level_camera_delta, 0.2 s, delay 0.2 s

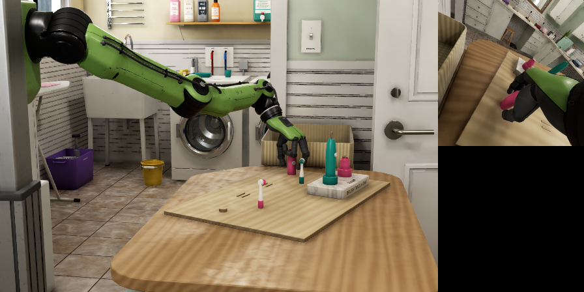R 206 391 1740, 0 100 0, 79 0 -62, 40, tips 15 20 124, 24 75 125, 7 75 126, -10 40 66. Base. Camera 1292, 0 19 98, 100 1 0

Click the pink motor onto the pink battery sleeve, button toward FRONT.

R500500500500500500489t500505500i500495500m500493500r500500500 B500500500
